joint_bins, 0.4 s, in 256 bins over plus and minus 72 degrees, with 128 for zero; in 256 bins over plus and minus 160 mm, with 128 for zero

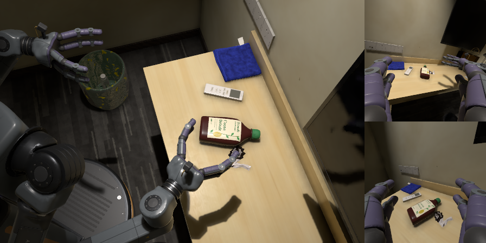R joints -56 -7 53 139 -70 30 -159, 384 -514 260, 98 -15 -11, -16 -99 -6, 143, tips 22 -81 176, 22 81 177, -22 81 177, -22 -81 177. L joints -13 18 -7 140 -102 57 -123, 431 -54 339, 37 -93 -7, -90 -38 23, 151, tips 22 88 176, 22 -88 176, -22 -88 176, -22 88 176. Torso joints 580. Camera -8 -625 1281, 37 20 -91, 49 -87 0

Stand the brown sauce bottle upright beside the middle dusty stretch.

125 148 134 126 88 131 195 234 128 131 127 128 124 126 128 124 126 128 132 126 128 128 128 128 128 128 128 255 128 128 128 128 128 128 128 128 128 128 128 128 127
